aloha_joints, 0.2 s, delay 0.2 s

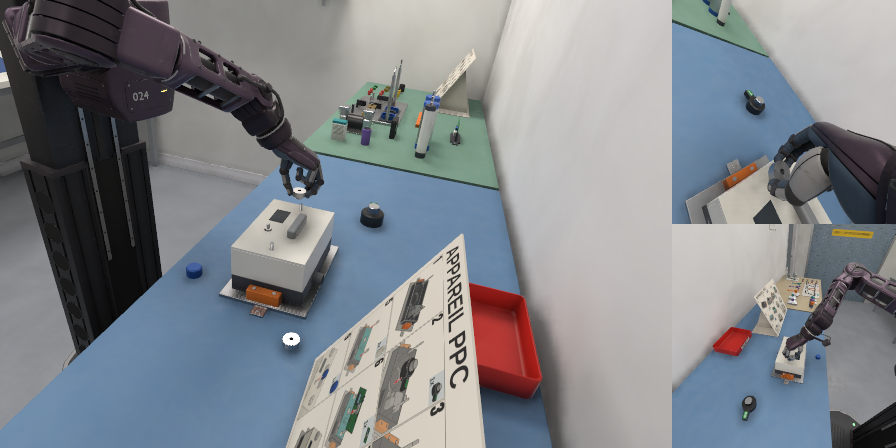R joints 108 29 -122 116 56 -42 70, 480 2 996, 0 0 -100, 81 59 0, 18, tips 12 23 104, 20 53 105, 5 55 105, -8 35 48, -18 35 43. Torso joints 704. Base. Camera 817 -650 1358, -31 81 -50, 90 42 11
[1.890, 0.508, -2.122, 2.017, 0.985, -0.734, 1.214, 0.23, 0.012, 0.023, 0.104, 0.020, 0.053, 0.105, 0.005, 0.055, 0.105, -0.008, 0.035, 0.048, -0.018, 0.035, 0.043, 0.704, 0.000, 0.000, 0.000]

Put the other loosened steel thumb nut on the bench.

[1.797, 0.444, -2.089, 2.207, 0.773, -0.819, 1.339, 0.05, 0.012, 0.034, 0.101, 0.019, 0.049, 0.104, 0.005, 0.049, 0.103, -0.009, 0.036, 0.047, -0.018, 0.035, 0.043, 0.704, 0.000, 0.000, 0.000]
